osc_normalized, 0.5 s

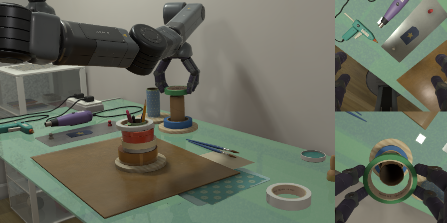R 754 -476 154, 0 0 -100, 17 99 0, 83, tips 22 -53 176, 22 50 176, -22 48 176, -22 -52 176. L 616 -32 297, 0 0 -100, 0 -100 0, 151, tips 22 88 176, 22 -88 176, -22 -88 176, -22 88 176. Camera -786 -732 457, 95 18 -24, 18 -98 -3

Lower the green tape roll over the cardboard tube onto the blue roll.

[0.005, 0.007, -0.258, 0.000, 0.000, 0.000, 0.10, 0.000, 0.000, 0.000, 0.000, 0.000, 0.000, 0.000, 0.000, 0.000, 0.000, 0.000, 0.000, 0.000, 0.000, 0.000, 0.000, 0.000, 0.000, -1.00, 0.000, 0.000, 0.000, 0.000, 0.000, 0.000, 0.000, 0.000, 0.000, 0.000, 0.000, 0.000]
